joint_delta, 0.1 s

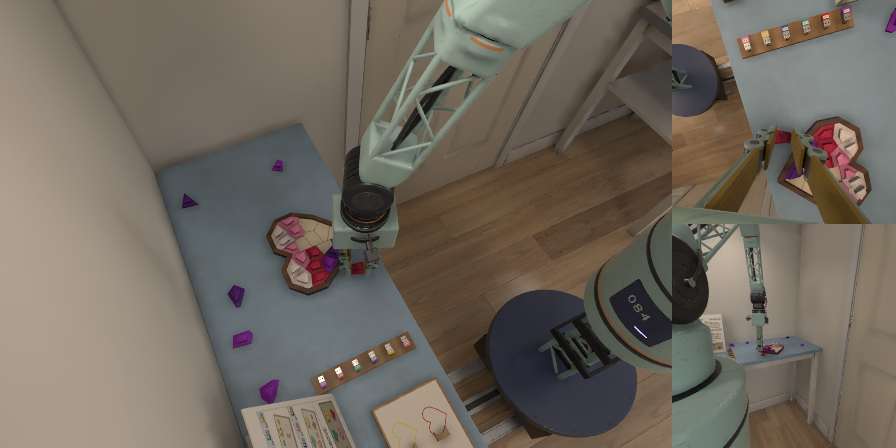R joints 31 48 114 -1 18 -97, 629 -366 63, 0 -1 -100, 92 -39 0, 30. Torso joints 201. Base. Camera 860 -7 986, -22 -45 -87, -90 43 1

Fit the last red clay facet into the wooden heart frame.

R502503498512501488500 B500500500
